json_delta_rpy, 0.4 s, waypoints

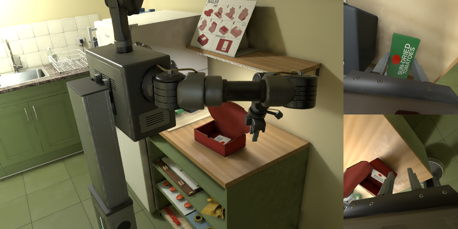R 500 -217 176, 14 25 -96, -53 -80 -28, 35. L 553 500 43, 0 0 -100, -99 -14 0, 55. Base. Camera -369 -974 843, 47 77 -43, 83 -55 -8

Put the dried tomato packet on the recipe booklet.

{"right": {"position": {"x": -0.3, "y": -0.2, "z": 0.1}}, "left": {"position": {"x": 5.3, "y": -13.7, "z": 35.7}, "rotation": {"roll": 0.7, "pitch": -4.2, "yaw": 19.0}, "grip": 0.41}}
